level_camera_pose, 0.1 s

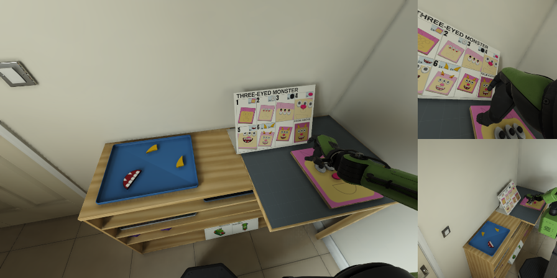R 417 506 431, -6 89 45, 33 -41 85, 40, tips 15 9 124, 15 85 125, 6 44 74, -10 40 66. Base. Head -7 46. Camera 638, 0 72 70, 100 0 0
R604627358494589545533459585040t500500500i500500500m500500500r500500500 B500500500 E500500

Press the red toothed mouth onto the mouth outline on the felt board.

R599624360482590539521465591040
